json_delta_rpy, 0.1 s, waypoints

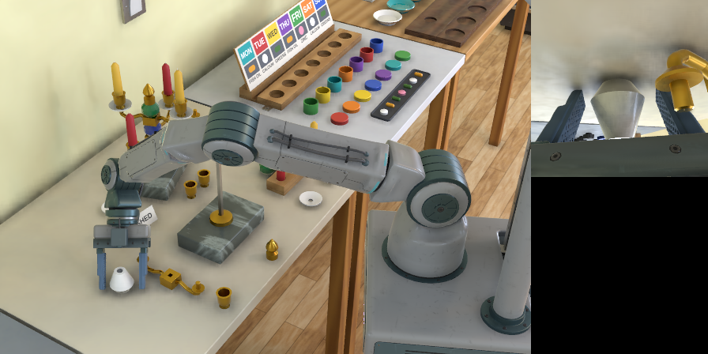R 663 43 16, -8 65 -76, -99 -13 0, 70. Base. Camera 233 1152 1153, 9 -79 -60, -99 -11 -1

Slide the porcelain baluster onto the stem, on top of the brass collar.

{"arm": {"rotation": {"roll": 0.0, "pitch": 0.2, "yaw": -0.8}, "grip": 0.39}, "base": {"forward": 0.3, "left": 0.0, "turn_left": 0.0}}
